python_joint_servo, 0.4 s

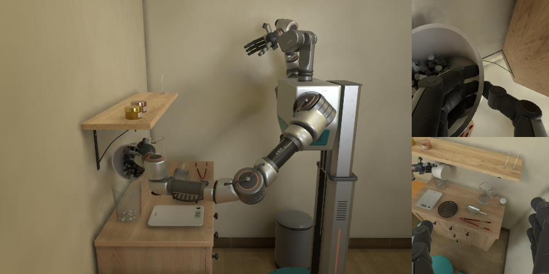R joints 74 112 2 117 -50 92 -80, 226 -381 667, 82 22 -54, 34 -93 13, 126, tips 0 -75 145, 23 74 147, 0 74 147, -23 74 147. L joints 45 29 -41 63 -40 46 -120, 757 148 289, 46 -89 4, -44 -19 88, 0, tips 0 7 142, 23 -10 145, 0 -7 145, -23 -8 145. Torso joints 737. Base. Camera 440 1442 677, 3 -97 -26, -100 -3 -1
right.servo_j([1.293, 1.953, 0.036, 2.043, -0.880, 1.603, -1.404])
right.gripper.move(0.126)
right.move_thumb(0.000, -0.075, 0.145)
right.move_index(0.023, 0.074, 0.147)
right.move_middle(0.000, 0.074, 0.147)
right.move_ring(-0.023, 0.074, 0.147)
left.servo_j([0.792, 0.509, -0.712, 1.101, -0.706, 0.799, -2.103])
left.gripper.move(0.000)
left.move_thumb(0.000, 0.007, 0.142)
left.move_index(0.023, -0.010, 0.145)
left.move_middle(0.000, -0.007, 0.145)
left.move_ring(-0.023, -0.008, 0.145)
torso.move(0.737)
base.move(0.000, 0.000, 0.000)

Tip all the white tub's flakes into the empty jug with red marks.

left.servo_j([0.790, 0.517, -0.707, 1.103, -0.705, 0.797, -2.101])
left.move_thumb(0.000, -0.012, 0.130)
left.move_index(0.023, 0.007, 0.137)
left.move_middle(0.000, 0.005, 0.138)
left.move_ring(-0.023, 0.002, 0.140)
